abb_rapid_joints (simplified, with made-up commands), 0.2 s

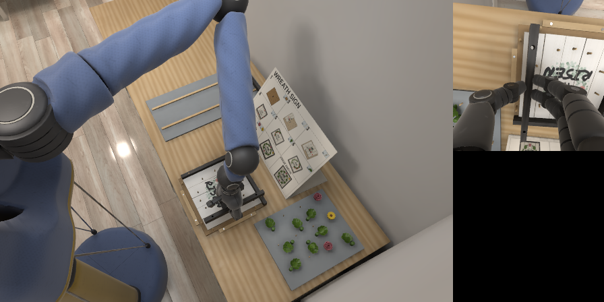R joints 94 48 124 131 59 -21 74, 58 -648 81, 0 0 -100, 92 40 0, 7, tips 0 -15 176, 15 15 178, -15 15 177. Torso joints 848. Base. Camera -343 -615 1187, 50 -3 -87, -9 -100 -2
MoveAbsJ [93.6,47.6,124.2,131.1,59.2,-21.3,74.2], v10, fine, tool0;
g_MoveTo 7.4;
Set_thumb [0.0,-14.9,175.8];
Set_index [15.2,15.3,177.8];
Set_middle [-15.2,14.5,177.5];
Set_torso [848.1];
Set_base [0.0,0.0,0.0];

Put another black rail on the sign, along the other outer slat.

MoveAbsJ [92.1,51.0,125.6,130.3,59.2,-21.9,72.5], v150, fine, tool0;
g_MoveTo 0.0;
Set_thumb [0.0,13.2,161.6];
Set_index [15.2,-9.4,166.7];
Set_middle [-15.2,-8.2,166.8];
